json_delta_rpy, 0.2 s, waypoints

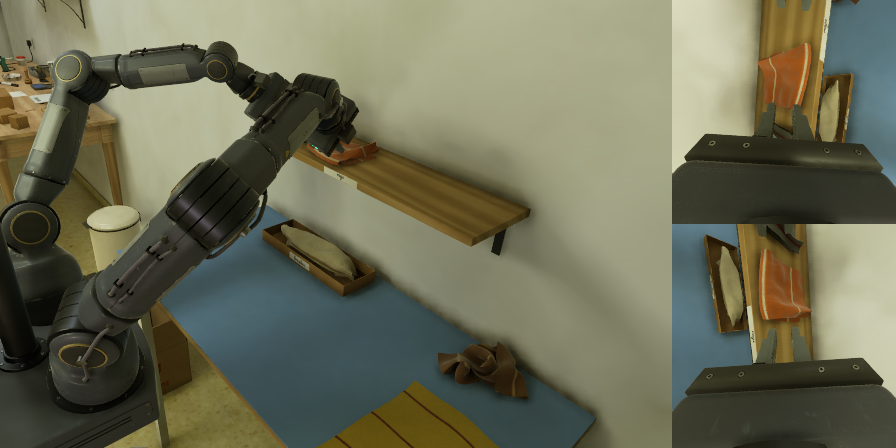R 617 -159 432, 69 39 -61, 67 0 74, 20. L 618 -11 431, 68 -39 -62, -67 -1 -74, 23. Base. Camera -74 -898 784, 60 64 -48, 75 -66 6

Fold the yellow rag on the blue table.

{"right": {"position": {"x": 0.1, "y": -3.2, "z": -0.5}, "rotation": {"roll": 0.1, "pitch": 0.0, "yaw": 0.0}}, "left": {"position": {"x": -0.2, "y": -3.2, "z": 0.1}, "rotation": {"roll": 0.2, "pitch": 0.0, "yaw": 0.0}}, "base": {"forward": 0.0, "left": -34.8, "turn_left": 0.0}}
